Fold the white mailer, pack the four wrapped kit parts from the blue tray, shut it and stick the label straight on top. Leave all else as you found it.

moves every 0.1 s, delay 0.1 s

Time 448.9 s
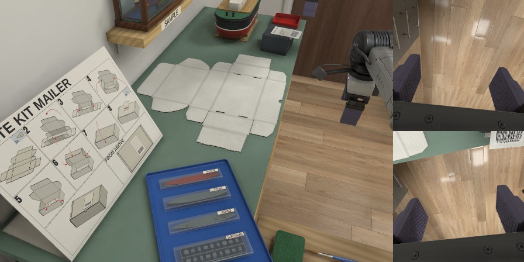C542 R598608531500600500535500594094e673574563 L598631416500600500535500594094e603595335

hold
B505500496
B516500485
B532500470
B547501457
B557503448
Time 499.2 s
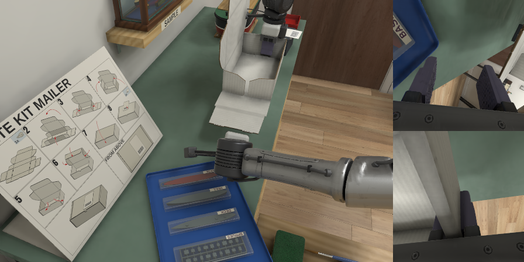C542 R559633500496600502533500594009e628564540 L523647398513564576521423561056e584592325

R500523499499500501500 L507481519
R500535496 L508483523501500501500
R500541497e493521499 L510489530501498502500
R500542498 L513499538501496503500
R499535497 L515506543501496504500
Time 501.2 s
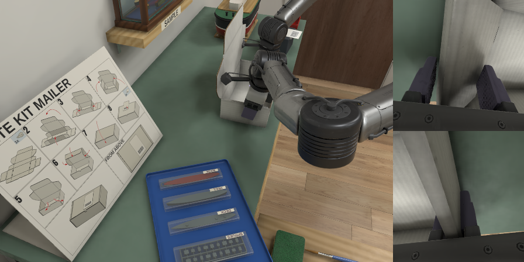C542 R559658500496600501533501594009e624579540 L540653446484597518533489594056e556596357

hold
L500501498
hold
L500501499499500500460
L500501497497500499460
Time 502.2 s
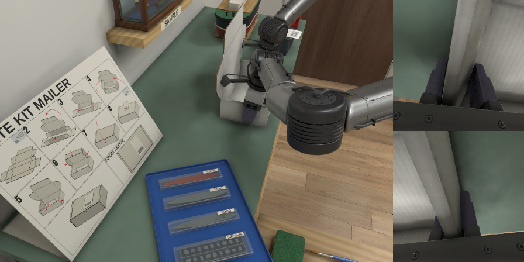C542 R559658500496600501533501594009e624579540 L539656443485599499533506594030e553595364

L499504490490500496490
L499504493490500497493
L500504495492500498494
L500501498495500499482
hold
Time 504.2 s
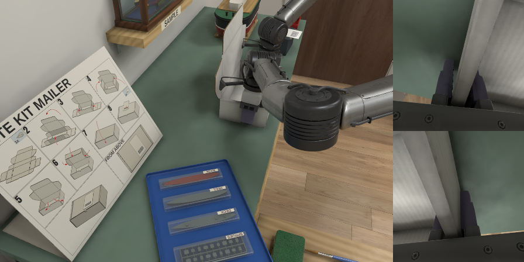C542 R559658499495600501534501594009e624579540 L537658440489599488533515593016e552595366

hold
L501511497497500500508
L501511497
hold
hold
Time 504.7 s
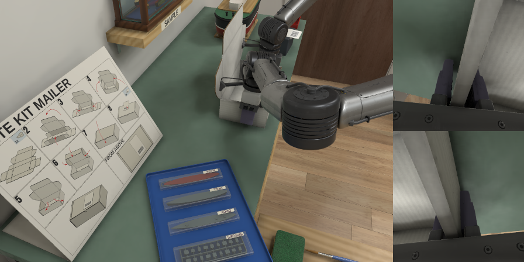C542 R559658499495600501534501594009e624579540 L537659440489598486533517593017e552595367

hold
R501497500500500500521 L501508498502499500504
R501494500501500500500 L501505499506499498500
R501484500 L501503500508500498500
R501474501500499501500 L501501501508500498500
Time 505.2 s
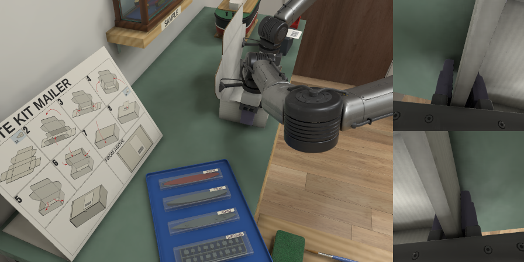C542 R559657500496600502534499594015e623578540 L537659440492599491533511594016e552596365

R500462502 L501501501506500499504
R499455505498500501500e510475507 L501502500502500500504
R497459517493500501500e515483518 L501502500500500501504
R496470531488500502500e519497530 L501502499499500501504
R494479544484500502500e522511538
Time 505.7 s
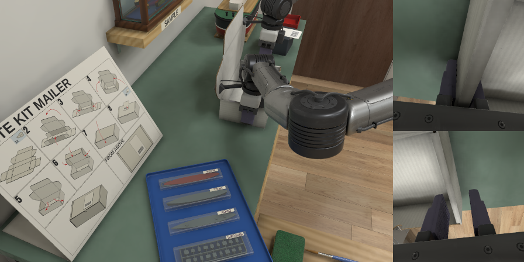C542 R558637504494600496533506594030e628569544 L538658440494600498533503594010e554596362

R491483548481499503500e522519537
R484487547482499504500e514523526
R477491541484500504500e503524511
R466496530488500503500e486524489
R460500521492500502500
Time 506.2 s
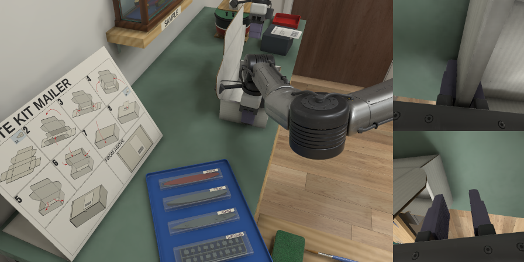C542 R550630527488594467531535588030e636577558 L538658440495600499533503594009e554596362

R465502507495500502500
R476501496496500502500
R490501486
R502501481 L500502500498500502504
R518500479
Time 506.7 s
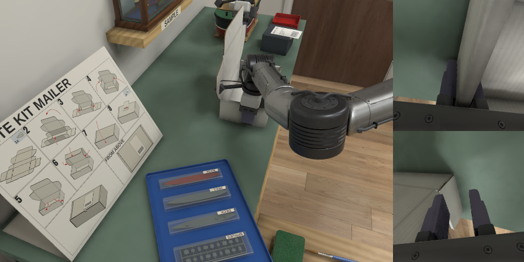C542 R538630527486590459530543585030e626586546 L538658440495600499533503594009e554596362

R533500479e527485535
R539500472500502503500e530480536
R536500465502503506500 L500502500
R520498460506505510500
R504496459511507513500
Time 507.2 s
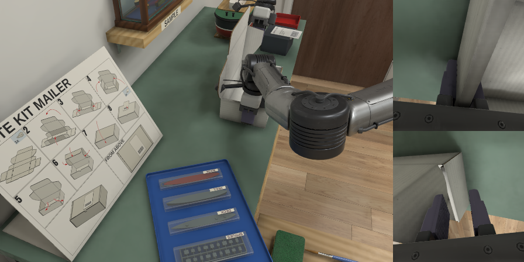C542 R553630513479590463530542585030e637578559 L538658441494600500535502594009e554596362

R492494463516506513500
R486494470520505510500e482461459
R478493476522503504500e475470447
R471494481523501499500
R470495489520500497500
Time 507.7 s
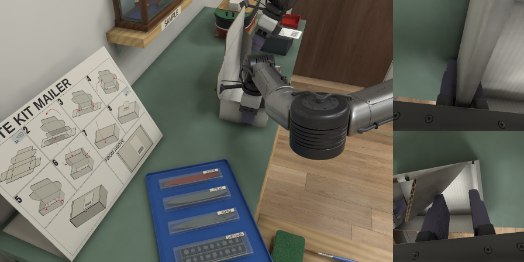C542 R546627498462593495533518593030e631561545 L538658440495600499533503594009e554596362

R475496495515500496500
R494499498509500497500
R516503495
R537508494501500499500e512481512
R547513495e516479516
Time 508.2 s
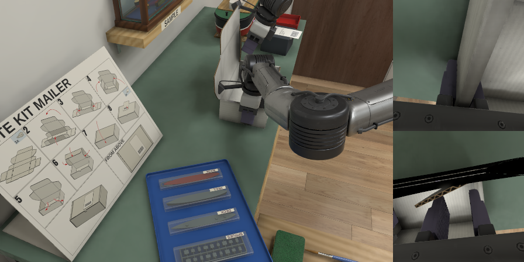C542 R543627495466593512533499594030e624560530 L538658440495600499533503594009e554596362

R548522502499500499500e515485518
R542531511499500499500e512495520
R530536513e505505515
R517538509e498513508
R507535504e493517502
